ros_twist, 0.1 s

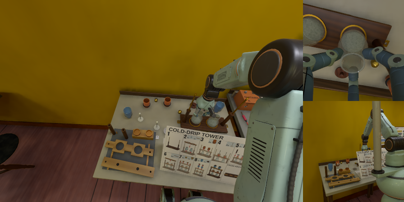R 486 -32 871, 0 0 -100, 29 96 -1, 33, tips 0 -27 146, 22 12 146, -19 11 146. Base. Head 6 52. Camera 47 218 1516, 61 6 -79, 10 -99 0

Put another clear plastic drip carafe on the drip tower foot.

twist: {linear: {x: -0.005, y: 0.000, z: -0.001}, angular: {x: 0.00, y: 0.00, z: 0.00}}
gripper: {position: 0.018}
thumb: {thumb_x: 0.000, thumb_y: 0.000, thumb_z: 0.000}
index: {index_x: 0.000, index_y: 0.000, index_z: 0.000}
middle: {middle_x: 0.000, middle_y: 0.000, middle_z: 0.000}
cmd_vel: {linear: {x: 0.000, y: 0.000}, angular: {z: 0.00}}
head: {pan: 0.00, tilt: 0.00}
